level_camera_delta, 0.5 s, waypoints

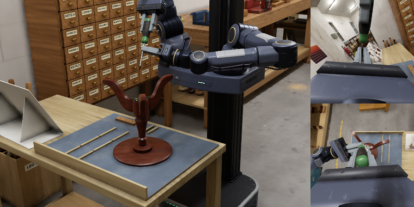R -42 336 1636, -21 80 -56, -87 11 48, 29. L -52 404 1585, -90 -14 42, 26 59 76, 5. Base. Camera 848, -1 37 93, 100 3 0

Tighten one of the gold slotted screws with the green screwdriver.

R500500500500500500471 L499500500500500500515 B500501500
